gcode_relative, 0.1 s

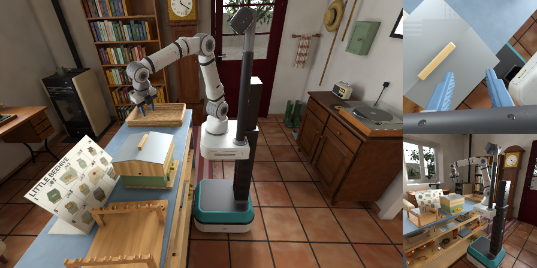R 417 265 1234, 8 -32 -94, -67 -72 18, 42. Base. Camera 106 1107 1647, 5 -83 -55, -100 -3 -4

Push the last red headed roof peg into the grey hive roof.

G91 G1 X-1.5 Y25.0 Z-9.7 A-1.8 B-3.7 C4.9 S42.1
